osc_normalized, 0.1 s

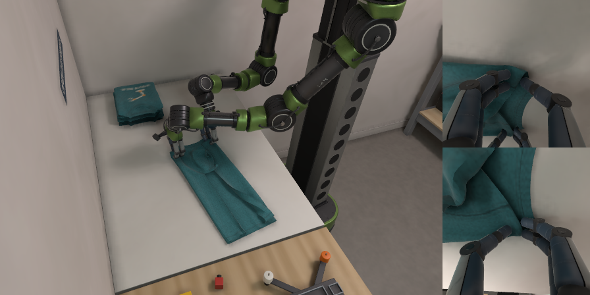R 437 -97 818, 0 1 -100, 0 -100 -1, 15, tips 0 -16 143, 12 16 145, -12 15 145. L 590 -99 819, 0 0 -100, 0 -100 0, 16, tips 0 15 144, 12 -18 145, -12 -17 146. Base. Camera 953 839 1791, -38 -62 -69, -86 50 2

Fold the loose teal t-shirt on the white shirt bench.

[0.001, 0.005, -0.005, 0.000, 0.000, 0.000, 1.00, 0.000, 0.004, -0.008, 0.000, -0.007, -0.005, 0.000, -0.013, -0.005, 0.001, 0.005, 0.002, 0.000, 0.000, 0.000, 1.00, 0.000, -0.021, -0.007, 0.000, 0.013, -0.005, 0.000, 0.015, -0.004, 0.000, 0.000, 0.000]
